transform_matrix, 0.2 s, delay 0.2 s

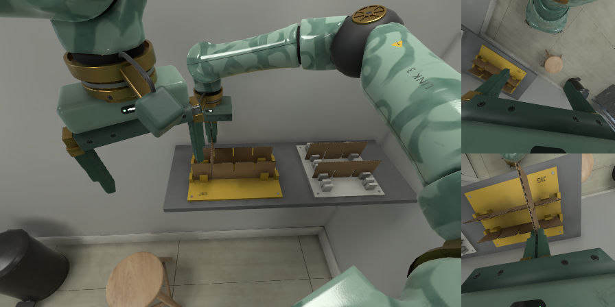R 564 -186 144, -1 1 -100, 40 91 0, 2. L 348 -26 327, 0 0 -100, 0 100 0, 110. Base. Camera 135 -36 544, 63 -31 -72, -44 -90 0
right matrix: -0.915 0.404 -0.009 0.564 0.404 0.915 0.006 -0.186 0.011 0.002 -1.000 0.144; gripper: 0.002
left matrix: -1.000 0.000 -0.001 0.348 0.000 1.000 0.000 -0.026 0.001 0.000 -1.000 0.327; gripper: 0.110
base: 0.000 0.000 0.000

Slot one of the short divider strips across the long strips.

right matrix: -0.913 0.408 -0.012 0.563 0.408 0.913 0.013 -0.185 0.016 0.007 -1.000 0.101; gripper: 0.000
left matrix: -1.000 0.000 0.000 0.348 0.000 1.000 0.000 -0.026 0.000 0.000 -1.000 0.327
